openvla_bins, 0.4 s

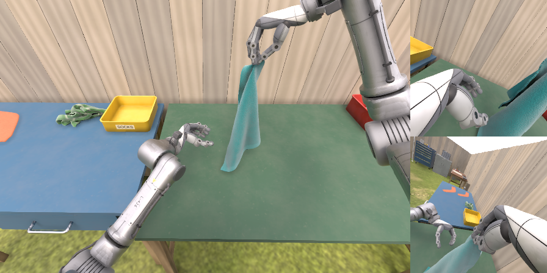R 149 -215 539, -22 71 67, -87 -46 20, 0, tips 19 50 131, 26 56 134, 7 61 135, -11 54 132. L 12 1 726, 88 16 44, 23 67 -70, 48, tips 13 -19 134, 25 -83 135, 7 -83 135, -12 -84 131. Base. Head 0 43. Camera 646, 0 -73 -68

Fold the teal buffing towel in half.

126 126 131 128 128 128 0 128 128 128 128 128 128 128 128 128 128 128 128 135 126 132 126 124 121 117 128 128 128 128 128 128 128 128 128 128 128 128 128 128 128 128 128
